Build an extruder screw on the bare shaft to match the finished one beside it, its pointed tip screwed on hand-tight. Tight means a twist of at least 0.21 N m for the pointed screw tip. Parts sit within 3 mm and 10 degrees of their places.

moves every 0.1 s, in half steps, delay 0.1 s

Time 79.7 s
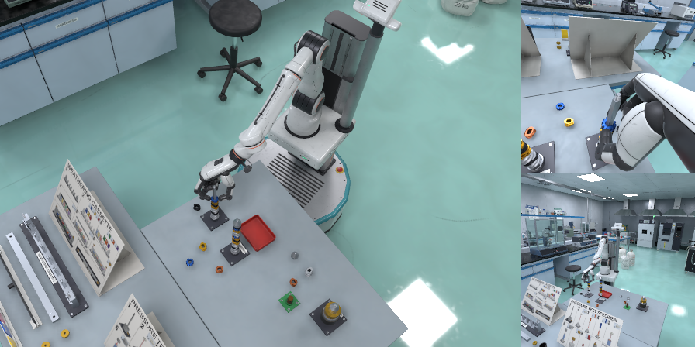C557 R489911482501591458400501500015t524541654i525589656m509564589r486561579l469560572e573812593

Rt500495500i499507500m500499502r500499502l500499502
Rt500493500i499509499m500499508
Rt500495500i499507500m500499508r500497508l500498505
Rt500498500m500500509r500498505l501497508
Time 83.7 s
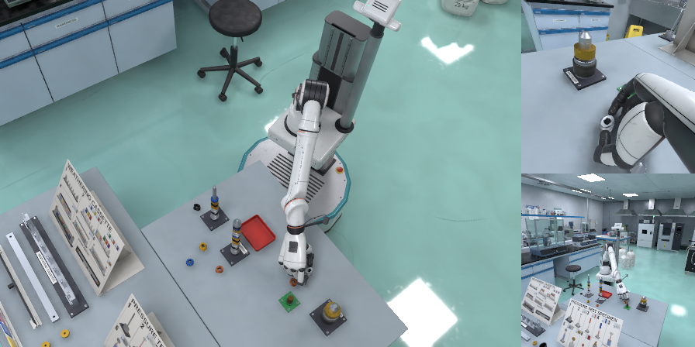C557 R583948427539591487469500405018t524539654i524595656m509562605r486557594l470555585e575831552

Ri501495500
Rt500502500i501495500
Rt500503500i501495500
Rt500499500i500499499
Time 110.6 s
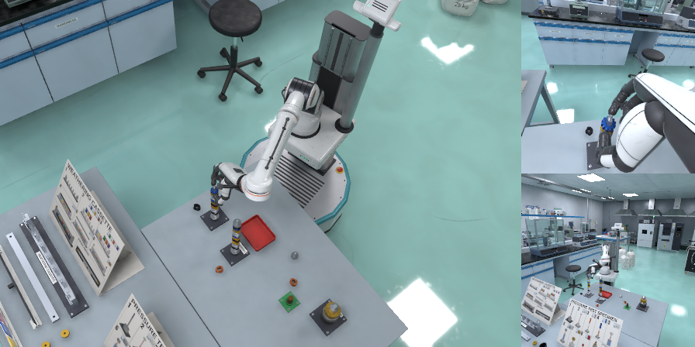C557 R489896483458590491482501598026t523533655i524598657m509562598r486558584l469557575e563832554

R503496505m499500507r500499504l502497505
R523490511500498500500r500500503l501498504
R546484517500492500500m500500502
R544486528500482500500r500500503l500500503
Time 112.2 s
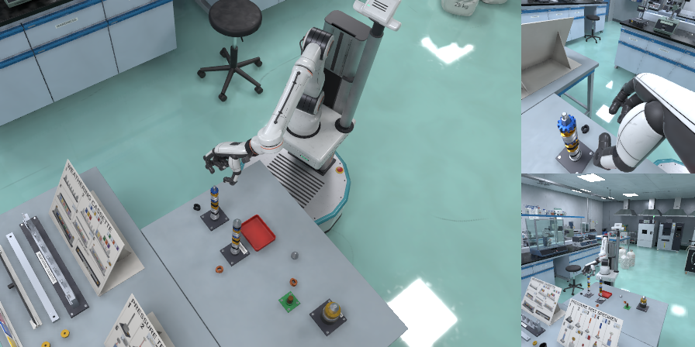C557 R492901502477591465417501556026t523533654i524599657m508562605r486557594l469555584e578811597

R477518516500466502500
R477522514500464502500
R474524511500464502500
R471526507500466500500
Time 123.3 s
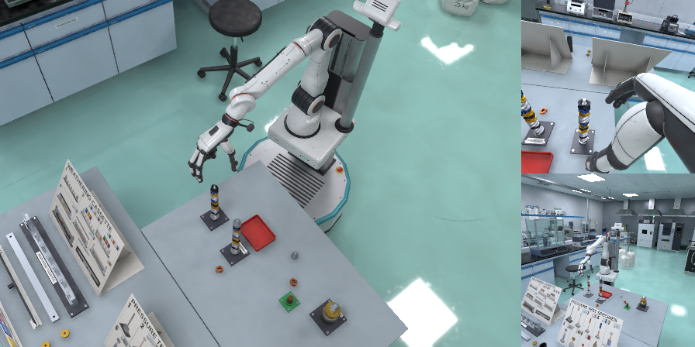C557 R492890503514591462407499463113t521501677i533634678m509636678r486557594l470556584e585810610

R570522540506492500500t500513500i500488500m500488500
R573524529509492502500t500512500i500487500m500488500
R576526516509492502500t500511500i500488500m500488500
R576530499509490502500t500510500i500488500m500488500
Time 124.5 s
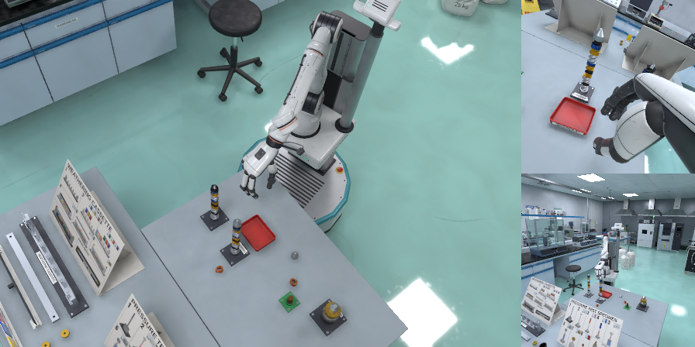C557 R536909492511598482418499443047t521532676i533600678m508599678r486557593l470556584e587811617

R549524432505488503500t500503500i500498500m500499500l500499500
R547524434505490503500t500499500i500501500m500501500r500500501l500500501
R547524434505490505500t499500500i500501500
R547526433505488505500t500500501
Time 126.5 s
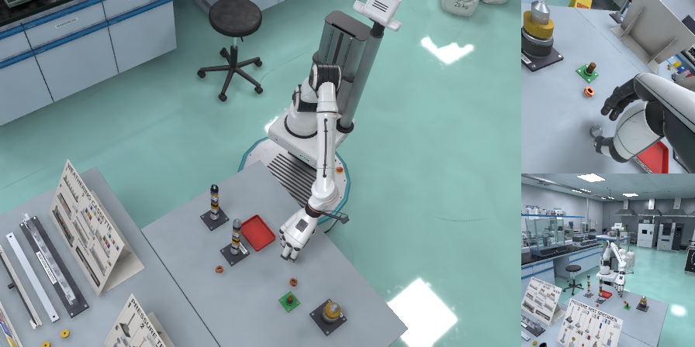C557 R571936445500600500435500424044t521534676i533599678m509599677r486557594l470556585e585822565

R497544505t500504500i500496500m500496500
R499540504
R499526502i500496500m500496500
R499510502t500503500i500496500m500496500
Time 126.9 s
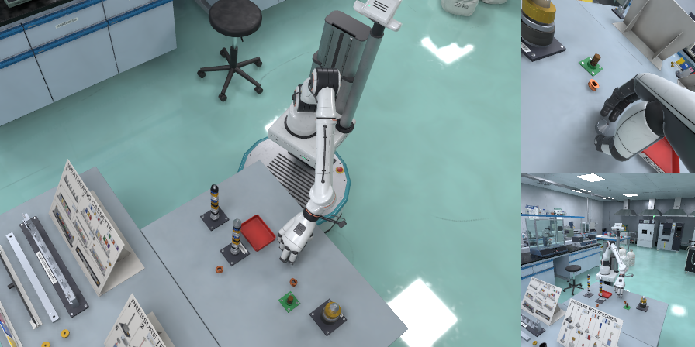C557 R570944446500600500435500424037t521537676i533595678m508596677r486557594l470556585e585824562

Rt500503500i500496500m500496500
Ri500496500m500496500
Rt500503500i500496500m500496500
Rt500504500i500496500m500496500
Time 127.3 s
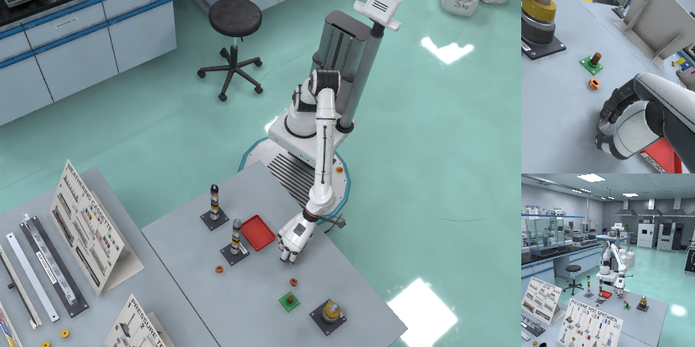C557 R570945445500600500435500424031t522539676i533590678m508591677r486557594l470556585e585824561

Ri500496500m501496500
Rt500504500i500495500m501496500
Rt500504500i500501500m500496500
Rt500501500i500499500m499500500
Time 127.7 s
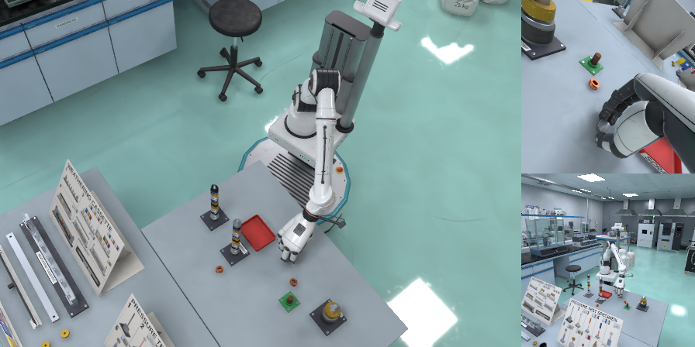C557 R570944445500600500435500424024t522541677i534587678m509586678r486557594l470556585e585824561

R499498502t500506498i500497499m500499499r500501499l500500499
R499480502t501511497i499494498m500496498r500500496l500500496
R495452503500498500500t501514496i499493498m500494497r500500496l501500496
R481424513500490500500r500500496l501501496
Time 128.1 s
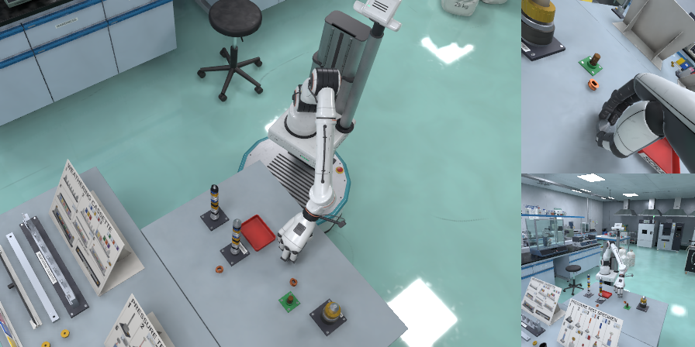C557 R570940446500600500435500424021t522543676i534586678m509586677r486557590l470556581e585823564

R461414526500482500500r500500496l501501496
R445420535500476500500t501512497r500500496
R437432538500472500500r500501496l500501497
R436442539500470500500r500501496l500501497
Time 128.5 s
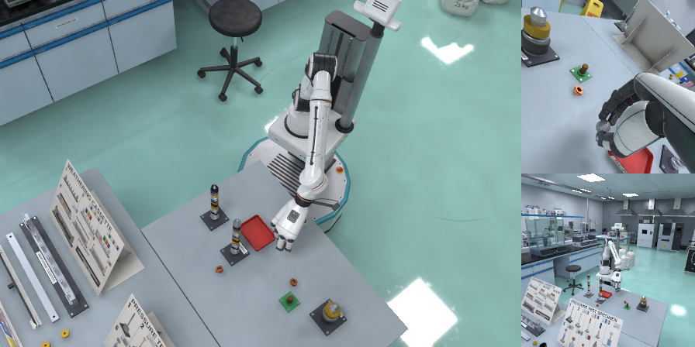C557 R559924452500600500449500414021t522544676i534586678m509585677r486557586l470557577e580816577

R439446538500472500500
R443448537500474500500r499501496l500501497
R443450537500474500500
R443452535501474498500
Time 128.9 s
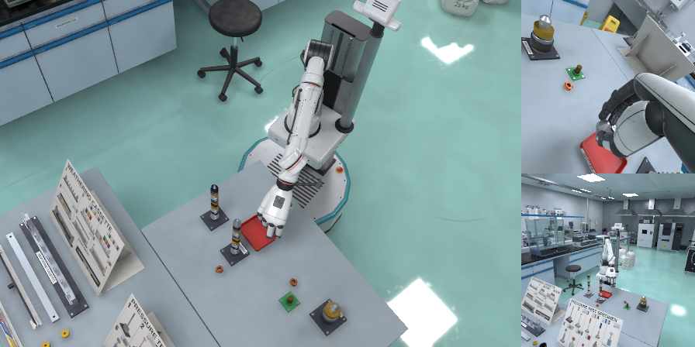C557 R547913460499600500468499405021t522544676i534586678m509585677r486558581l469559573e578813587

R441450535502474500500m500495498r500502499l500501499
R439446538500474500500
R436442541500470500500
R433440544502468500500r499502499
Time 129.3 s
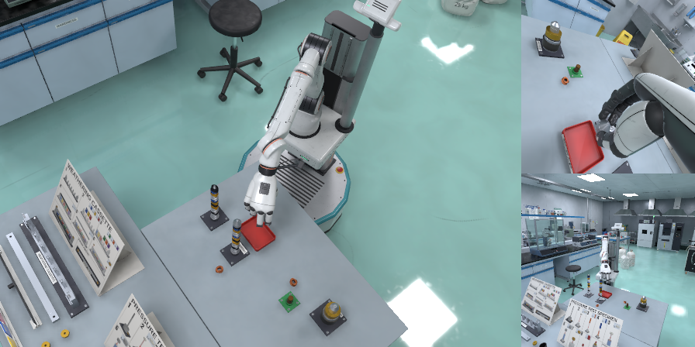C557 R534902467499600499489499401021t522544676i534586678m509585677r486560580l469560573e576812592

R427438545502466500500
R425436546502466500500
R421434547502466500500
R422438544503464497500
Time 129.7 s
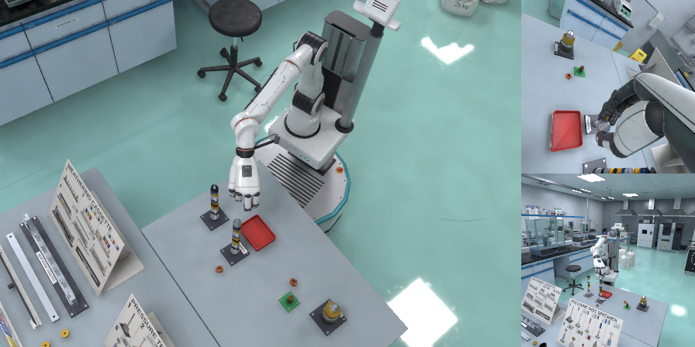C557 R520890475499600499511499401021t522544676i534586678m509585677r485561579l469560572e572813592

R418440541504464499500
R415448532504464499500
R413454522504464499500
R417472506504468499500
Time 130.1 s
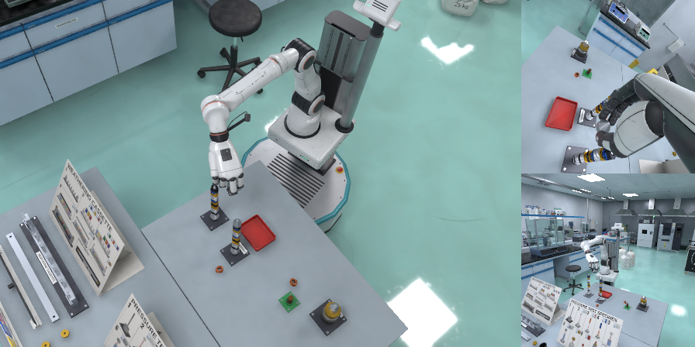C557 R499876483499600499542499409021t522544676i534586678m509585677r485561579l469560572e556819583

R429492487504476499500
R436504477504480499500
R452514481504482499500
R471522493502484500500
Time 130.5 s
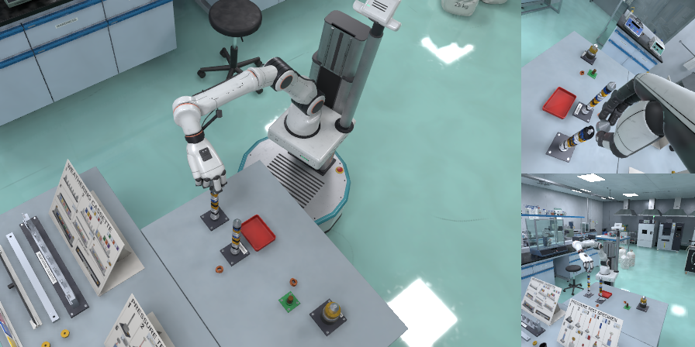C557 R486875480500600499555499417021t522544676i534586678m509585677r485561579l469560572e542829573

R489518499502490500500
R498506500502496500500
hold
hold
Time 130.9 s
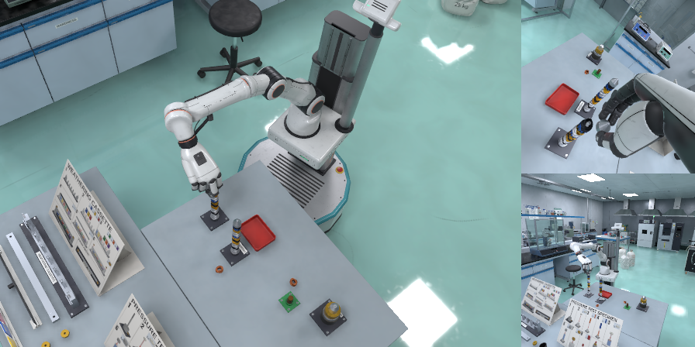C557 R484878479501600500561500421021t522544676i534586678m509585677r485561579l469560572e536836568

hold
hold
R513502511
R526506520i498493498
R528508522499500502500
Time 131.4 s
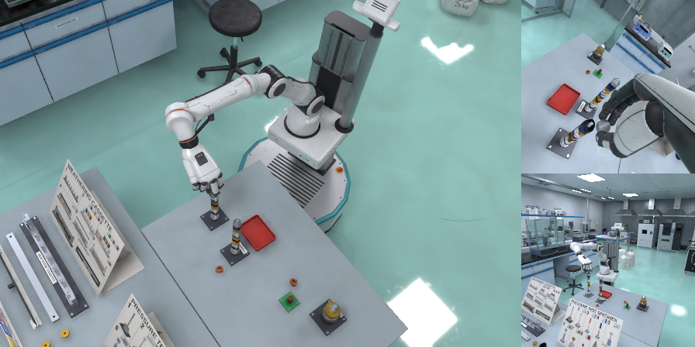C557 R486879480501600500560500420021t522544676i534586678m509585677r485561579l469560572e537835569

R523510517
R513514511
R503514505
hold
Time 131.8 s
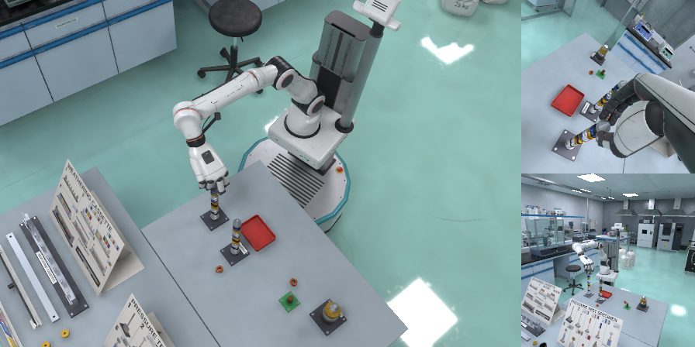C557 R489882483500600500560500420021t521544676i533586678m509585677r485561579l469560572e543828574

R500500502
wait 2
R500500502500510500500t501515496i499491497m499494498
R500500502500518500500t502516496
R500500502500522500500
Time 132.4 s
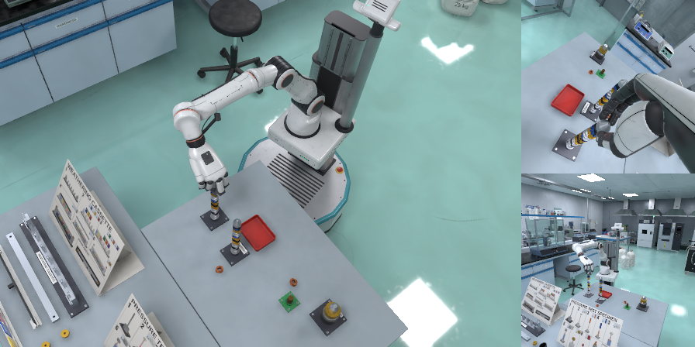C557 R489882483500600500556500417020t521544676i534585678m509585677r485561579l469560572e545827575

R500500502500526500500m500493498
R500500502500546500500
R501500504500566502500
R503500503499572502500
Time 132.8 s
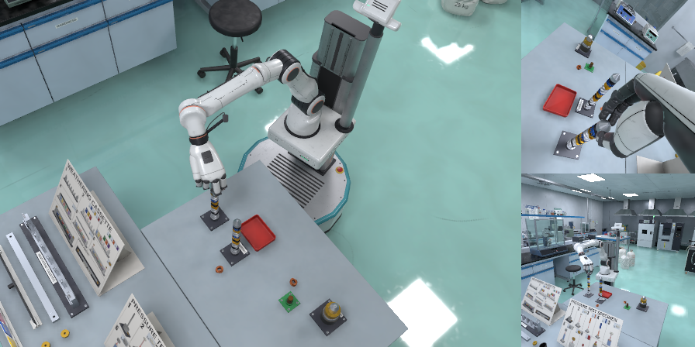C557 R489882483501600501537500407020t521544676i534585678m509585677r485561579l469560572e549823579

R503500503499570502500
R503500503499566502500
R503500503499562502500
R503500503499556502500
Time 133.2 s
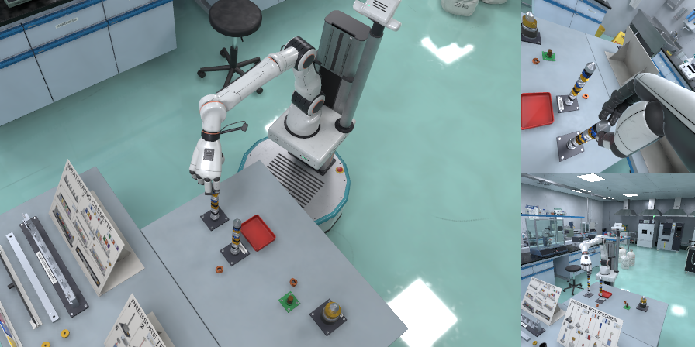C557 R489882483501600500479501402020t521544676i534585678m509585677r485561579l469560572e565814590

R503500503501552504500
R505500503501552504500
R505500503500552502500
R504502501500550500500
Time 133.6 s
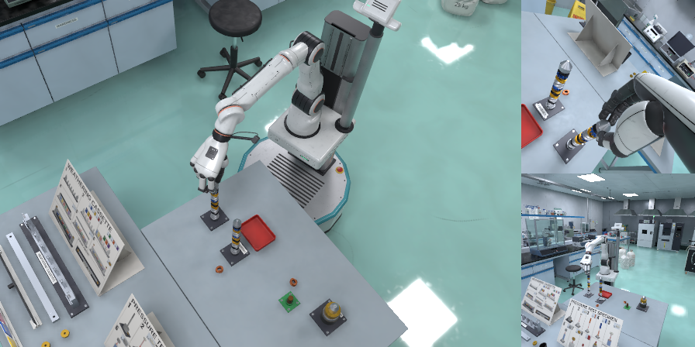C557 R489882483501600500442500418020t521544676i534585678m509585678r485561579l469560572e571813593

R504502501502552501500
R504500501502558501500
R502502501502564501500
R502502501502572500500
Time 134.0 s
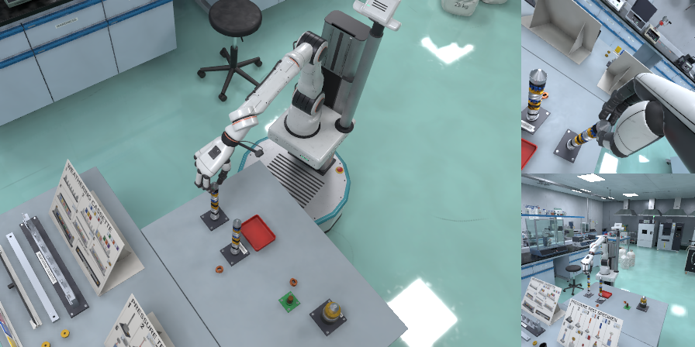C557 R489882483501600499414500449020t521544676i534585678m509585678r485561579l469560572e572813591

R504500499502584500500
R504500499502588501500
R502502500504586501500
R502500500504584499500
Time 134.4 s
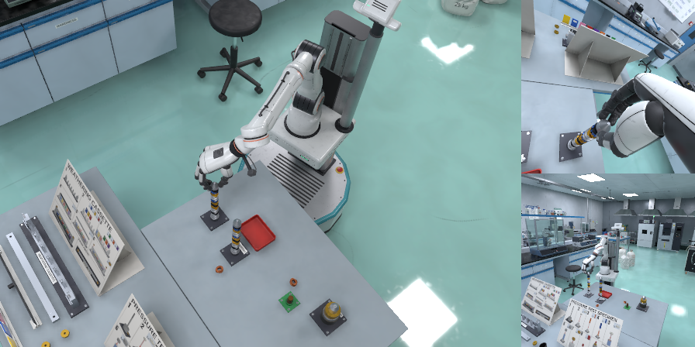C557 R489882483500600498400500500020t521544676i534585678m509585678r485561579l469560572e570816582

R502500500503580497500
R502500500503572497500
R502500500503566497500
R502502500501552498500t503510497i499494498m500495498
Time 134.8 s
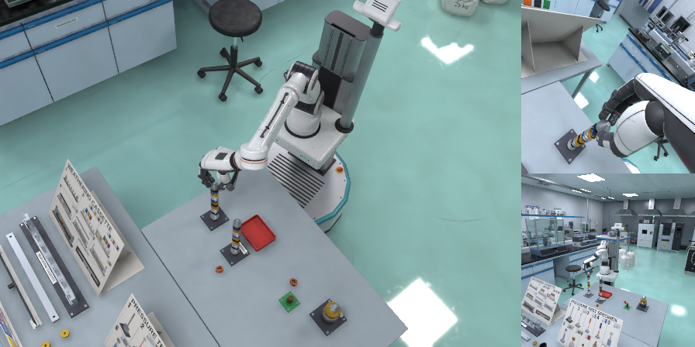C557 R490882483499600499417500556020t521544676i534585678m509585678r485561579l469560572e563826564

Rt501502500i500499500m500499500
R502502500501492498500t500499500i500501500m500501500
R502502500502462500500t500498500i500501500m500501500
R502500501500442500500t500498500i500502500m500502500
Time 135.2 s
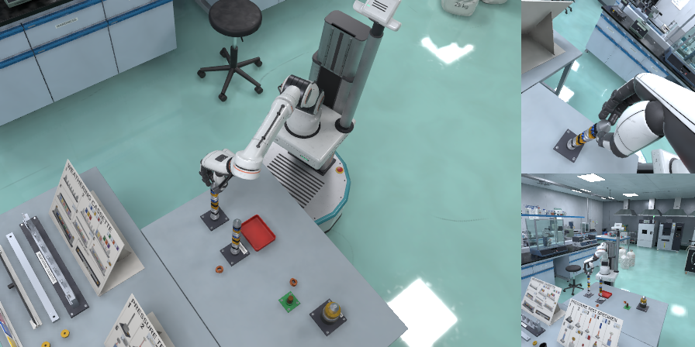C557 R489883483500600500427500568023t521543676i534587678m509587678r485561579l469560572e561829559

R502498501498432500500t500498500i500502500m500502500
R502498501498426500500t500494500i500508500m500509500r500499502l500499502
R503498503498420500500t501495500i500508500m500510499r500499505l501497507
R501496504496414501500m500507500r500498505l501498505
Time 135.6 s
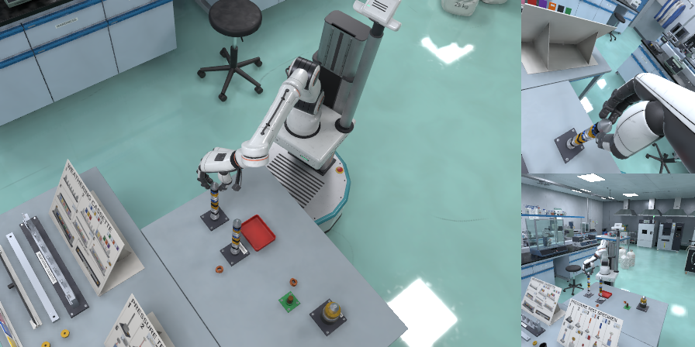C557 R490883483500600501405500530030t520540676i534591678m509591678r485561580l468560573e566821571

R501494504496414501500m500501500r500498509l501498507
R501496504496414501500l501499506
R500496506496422501500r500501505l501498504
R500496506494430501500r500500503l501500502
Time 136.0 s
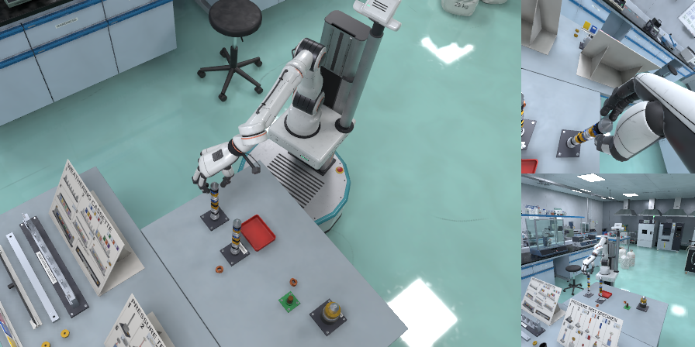C557 R490884483500600502409501459039t521536676i534596678m509597678r486558591l469556583e571813589

R499496504496438499500l501500501
R499496504496446499500
R499496502496450499500r500499501l500500501
R499496502498450500500r500499501
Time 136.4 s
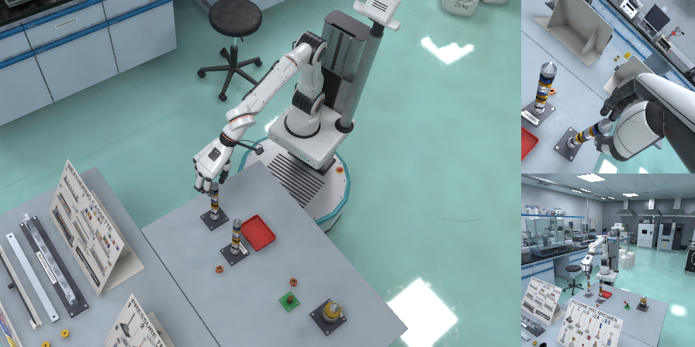C557 R490884483500600501432501426039t521536676i534597678m509597678r486558593l470556584e571813592

R499498502498450500500
R499498502498448499500
R499498502498444499500
R499498502498440499500
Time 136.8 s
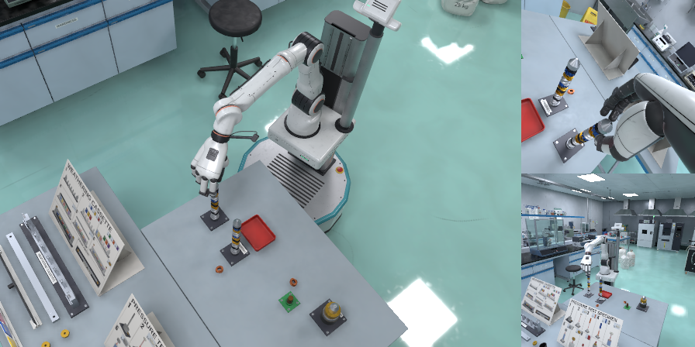C557 R490884483499600501470501405039t521536676i534597678m509597678r486557594l469556585e565814590

R499498502500438498500
R499498502499434496500
R500500502501428496500
R499500502501424498500
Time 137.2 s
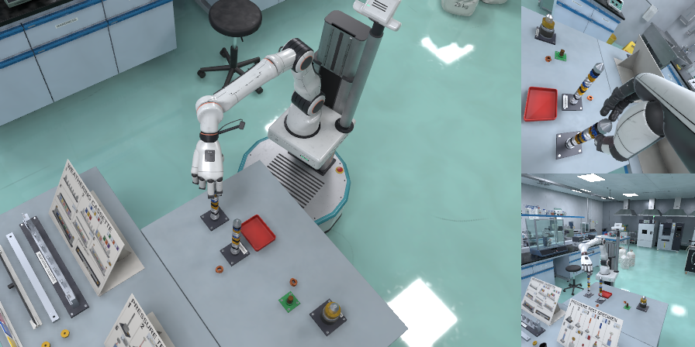C557 R489884483499600500518500402039t521536676i534597678m509597678r486557594l469556585e554820583

R500500500501422498500t500504500i499495500m500495500
R500500502501426498500
R500500502501438496500t500504500i500495500m500495500
R500498502501468496500t500503500i500495500m500495500
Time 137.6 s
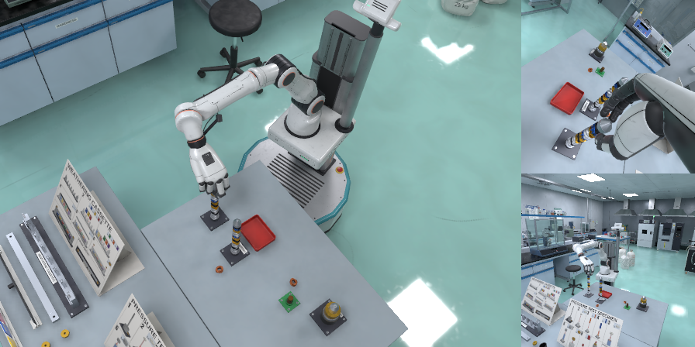C557 R489884483498600499564501423032t521539676i533593678m509593678r486557594l469556585e543828574

Rt500503500i500495500m500495500
Rt500503500i500494500m500495500
R502500501502500500500t500503500i500494500m500495500
Rt500501500i500498500m500499500
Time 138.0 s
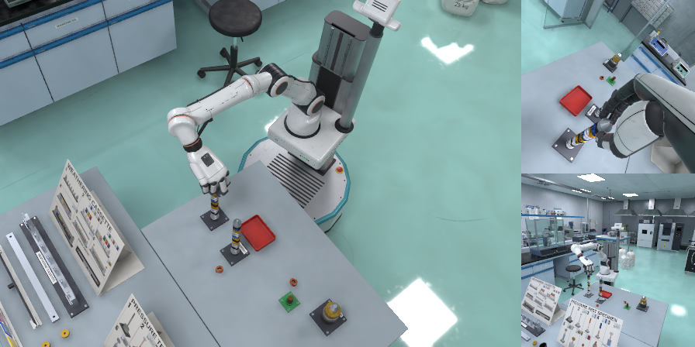C557 R489884483500600499574500433023t521542676i534587679m509587678r486557594l469556585e538834569

Rt501507498i499496498m500498498r500500498l501500498
R499500502500506500500t501514496i499494497m500495497r500500496l501501496
R500498502500522500500t501517495i498492497m500493497r500500496
R500498502500540500500r500500496l501501496
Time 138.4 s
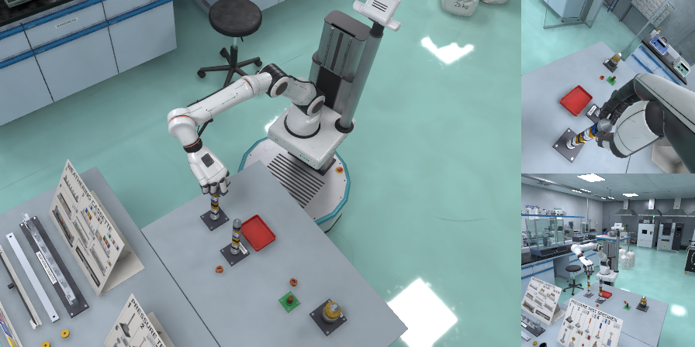C557 R489884483500600500572500430021t521544676i534586678m509586677r486557591l470556582e540832571

R501498504500560500500t502516496i498491498r500500496l501501497
R501496504498572500500r500501496l501501497
R503498503497574503500i499491497m499493497r500501496l500501497
R503498503497574503500
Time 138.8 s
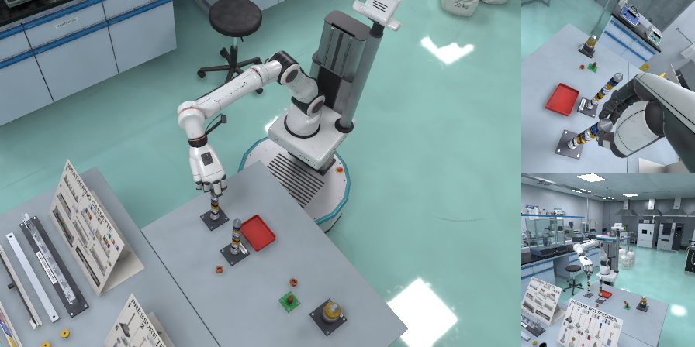C557 R489884483501600501539501408020t521544676i534586678m509586677r486557586l470557578e549823579

R503498503499570502500r500501496l500501497
R502498501499566502500
R502498501499560504500r500501497l500501497
R503496503499556504500m500493498r499502498
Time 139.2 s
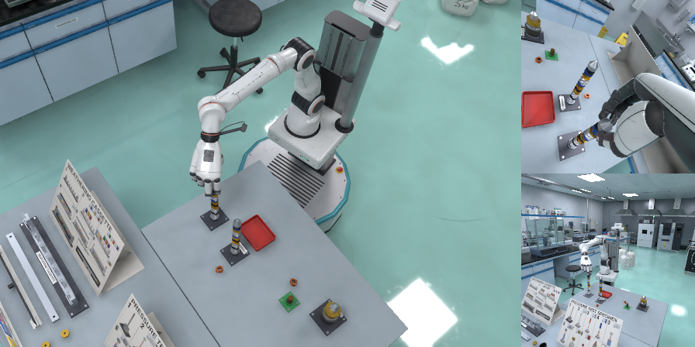C557 R489884483502600501488501401020t521544676i534585678m508586677r486558582l469559574e562816588

R502498501499552502500
R502498501499550502500
R504498501500548502500r500502499
R504498501500548502500
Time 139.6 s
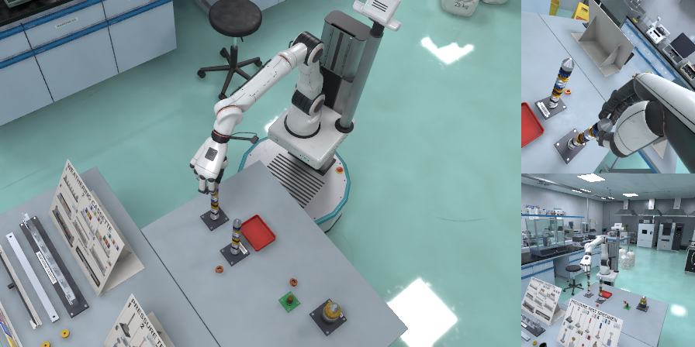C557 R489884483501600500445500416020t521545676i534586678m509586678r486560580l469559573e570813593

R504498501500550502500
R504498501502554501500
R502498501502560501500
R502498501502568501500
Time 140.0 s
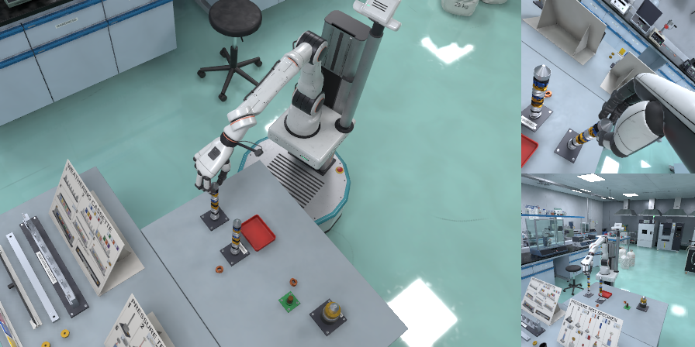C557 R490884483501600499417501444020t520545676i534586678m509586678r486561580l469559572e572813591

R504498499502580501500t504515496
R502498500502588501500
R502498500502588501500
R502498500504586499500
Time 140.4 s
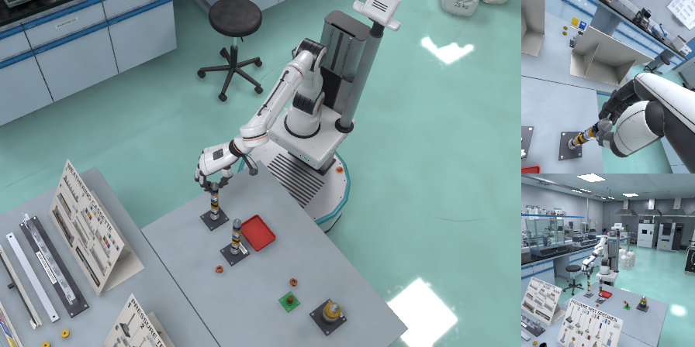C557 R490884483500600499400500501020t521545676i534586678m509586678r486561580l469559572e569817579

R501498498504582499500
R501498498502576500500
R502498500502570500500
R500498500503562497500t503512497i498493498m500494498
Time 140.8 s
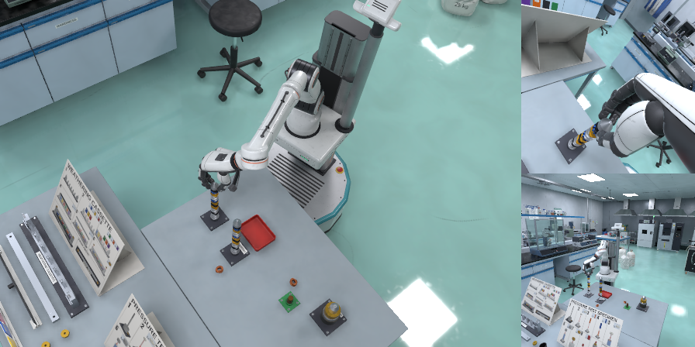C557 R490884483499600499415500552020t521545676i534586678m509586678r486561580l469559572e564824565

Rt501505499i499497499m500498499
R502498500501500498500t500499500i500501500m500501500
R502498501500470500500m500501500
R500498502500446500500t500498500i500501500m500501500
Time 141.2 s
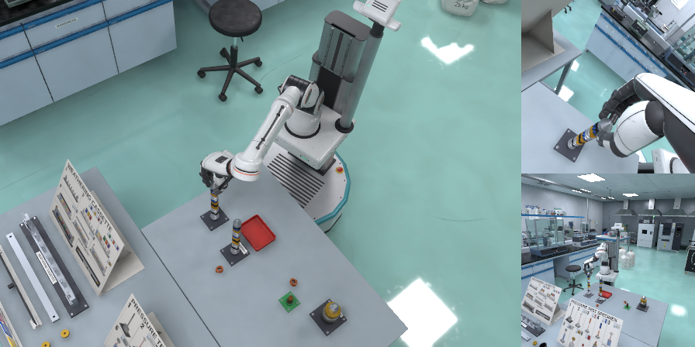C557 R490884483500600500429500570023t521543676i534588678m509587678r486561580l469559572e561829559

R502498501500430500500t500498500i500502500m500502500
R502498501498424500500t500495500i500506500m500506500r500499501l500499501
R503496503498420500500t500492500i500508500m500510500r500497504l501497504
R501496504498416500500t500496500m500508500r500495506l500498504
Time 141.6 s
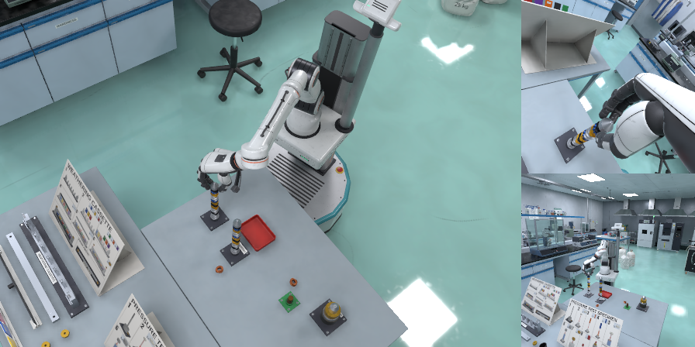C557 R490885483500600501403500525032t521539676i534592678m509592678r486561580l469559573e567819575

R501496504496414501500m500503500r500498509l501498507
R501496506496418501500l501499506
R501494506496422501500r500499504l501500504
R499494504496430499500r500500503l500500502
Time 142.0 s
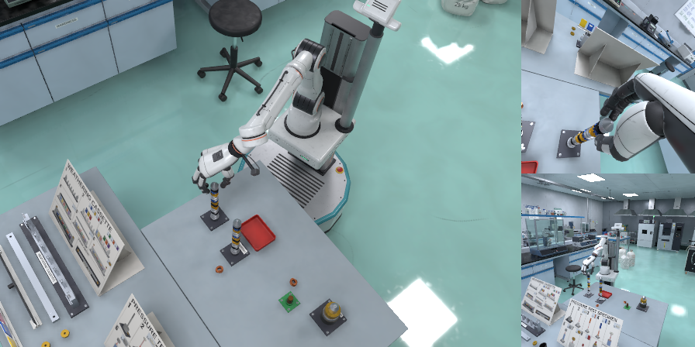C557 R490885483500600502407501463039t521536676i534596678m509597678r486558590l470556581e571813589

R499496504496438499500r500500503l500500503
R499498504496444501500
R499496504496446501500r500500502
R499496504496448499500
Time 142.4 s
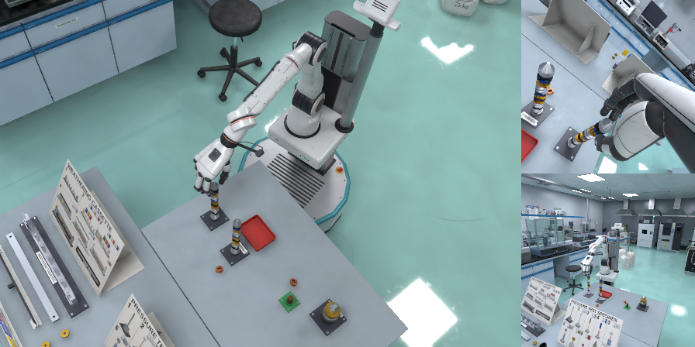C557 R490885483499600502434501425039t521536676i534596678m509597678r486557593l469556584e571813593

R499498502498450499500
R499498502498450499500
R499498502498446499500
R499498502500442498500
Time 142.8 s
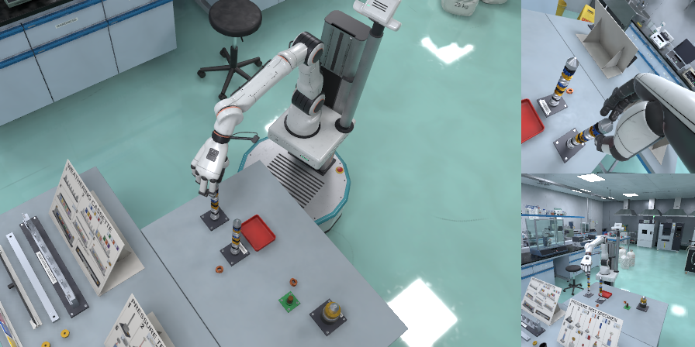C557 R490884483499600501467500406039t521536676i534596678m509597678r486557594l469556584e566814591

R500498502500438498500
R500498502500434498500
R500498502499428496500
R498500500501424496500
